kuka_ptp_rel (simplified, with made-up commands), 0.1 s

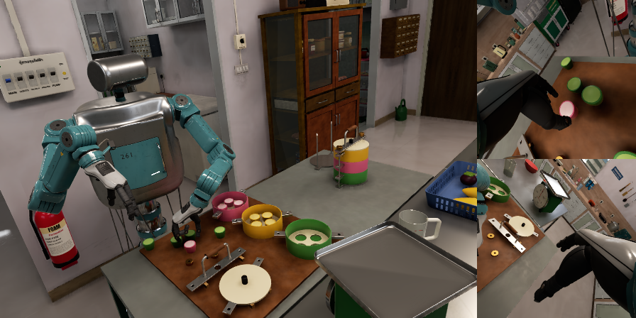R joints 66 19 -29 100 40 -104 20, 561 -142 301, 0 0 -100, 94 35 0, 96, tips 15 -12 123, 21 106 124, 4 106 125. L joints 55 15 -48 73 76 -84 -65, 482 41 72, 0 0 -100, 26 97 0, 33, tips 15 -13 124, 14 -80 125, 7 -44 74. Torso joints 326. Base. Camera 1383 -194 714, -82 43 -38, 50 86 -11

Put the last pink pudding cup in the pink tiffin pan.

R: PTP_REL {A1 -0.03, A2 0.05, A3 0.04, A4 -0.02, A5 0.03, A6 0.04, A7 -0.05}
L: PTP_REL {A1 -0.02, A2 -0.15, A3 -0.04, A4 -0.44, A5 -0.07, A6 0.15, A7 -0.30}
